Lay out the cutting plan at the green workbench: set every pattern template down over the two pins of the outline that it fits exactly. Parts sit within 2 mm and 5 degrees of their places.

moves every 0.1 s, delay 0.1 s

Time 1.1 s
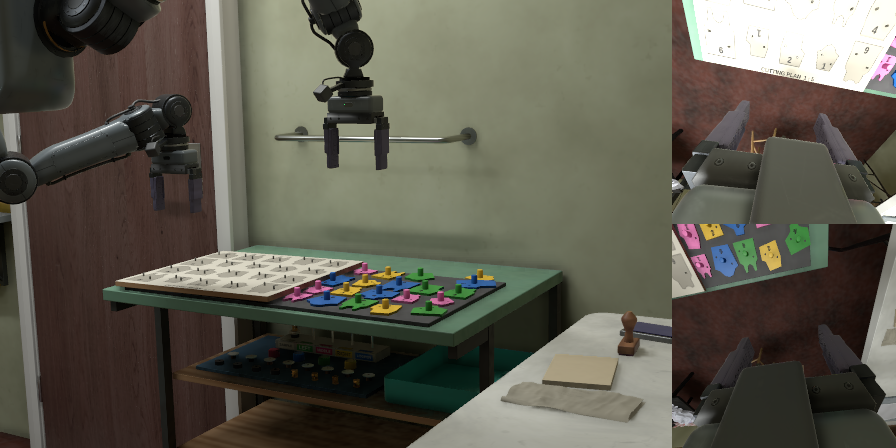C510 R509554703500600500585500448094e477440650 L411582779500600500585500448094e333557746

hold
B504501503
B515505511
B529510521
B541514529
B550517535
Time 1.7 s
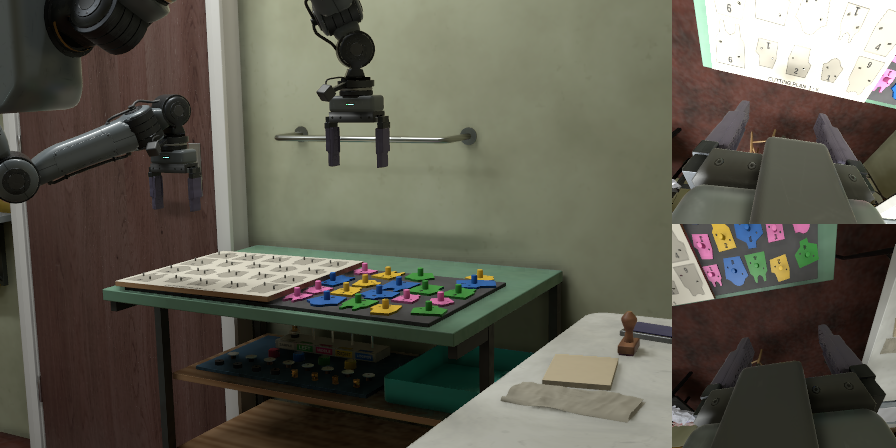C510 R510554718500600500588500452094e480440660 L409582790500600500588500452094e333557752

B554519539
B553519539
B548517535
B540514528
B528509520
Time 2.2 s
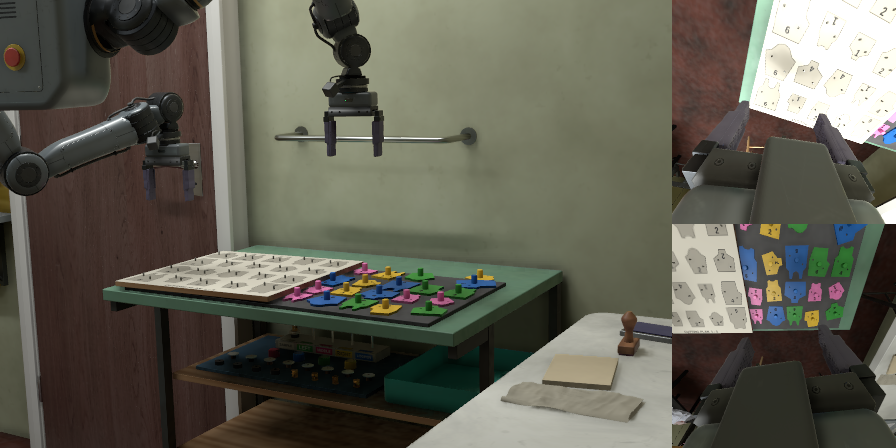C510 R509554770500600500593500464094e487440708 L399582828500600500593500464094e329557778

B513504510
hold
hold
hold
hold
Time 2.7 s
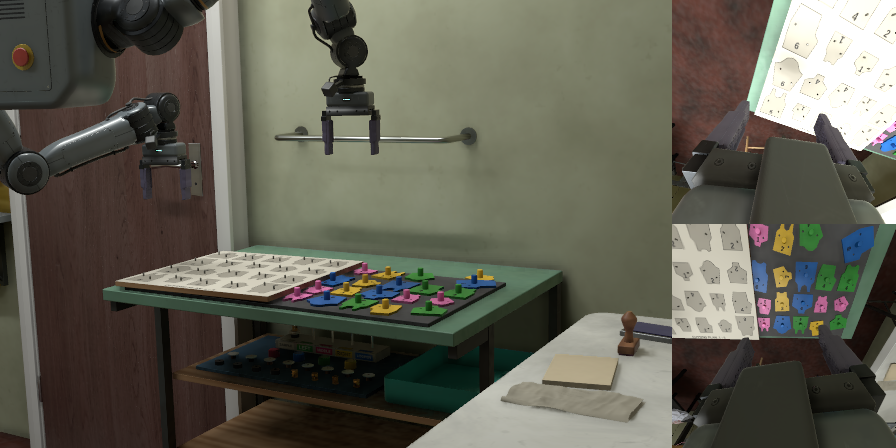C510 R508554779500600500594500467094e487440721 L396582833500600500594500467094e327557785

hold
hold
R500500500500500500460 L493502502501500500500
R500500500500500500460 L484504505502499499500
R499500500500500500460 L469507510504498499500
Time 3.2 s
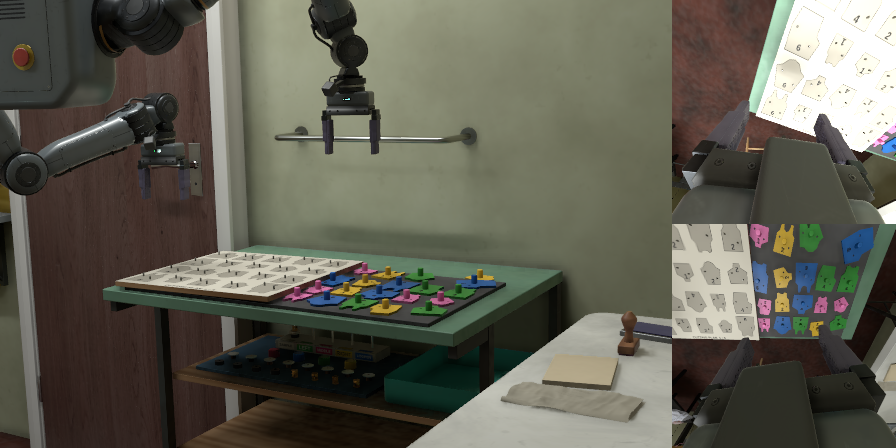C510 R508554779500600500594500467094e487440721 L394583834500600501594500467094e326558785

L457511513506497499500
L449513516507496498500
R500501500500500500460 L447513517508496498500
R500500500500500500465 L446513517508496498500
R500500500 L446513517508496498500
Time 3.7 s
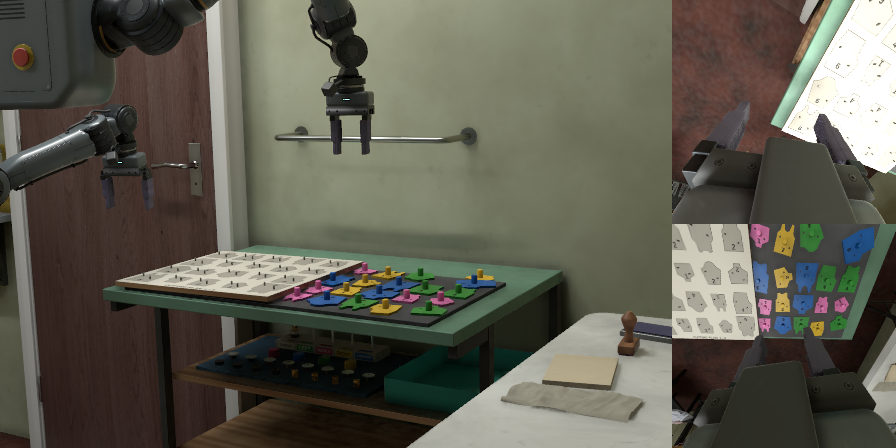C510 R508554779500600500594500467054e487440721 L369589842503599514596501473094e306564779

L446513517508496498500
L446513517508496498500
L446512517508496498500
L447512516508496499500
L447513517508496499500
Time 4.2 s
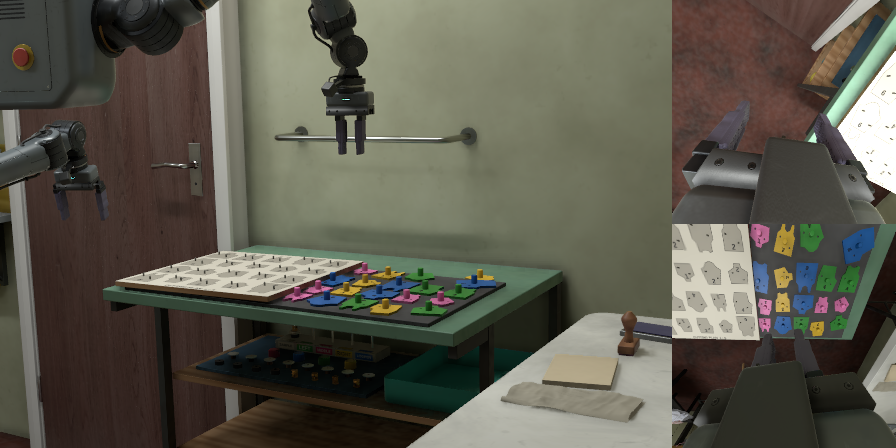C510 R508554779500600500594500467030e487440721 L339595850505596528598500480094e288567765

L449512517508497498500
L455511514507497498500
L462509512506497499500
L474506509504498500500
L484504505502498500500
